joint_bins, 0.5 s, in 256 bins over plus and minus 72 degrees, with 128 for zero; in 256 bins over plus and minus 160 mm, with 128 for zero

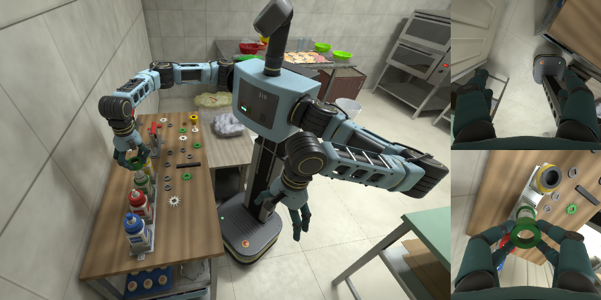R joints 94 26 -90 68 93 -93 -140, 573 -143 1086, 0 0 -100, -100 -4 0, 30, tips 19 -23 130, 19 23 131, -19 23 131, -19 -24 131. L joints 102 86 -85 125 -79 104 -50, 362 341 1140, 0 0 -100, 0 -100 0, 112, tips 19 66 131, 19 -66 131, -19 -66 131, -19 66 131. Torso joints 781. Base. Camera 685 458 1628, -51 -55 -66, -76 65 5

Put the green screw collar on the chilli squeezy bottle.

128 128 128 128 128 128 128 35 128 128 128 128 128 128 128 128 128 128 128 128 128 128 128 128 128 128 128 255 128 128 128 128 128 128 128 128 128 128 128 128 128 128 128 128
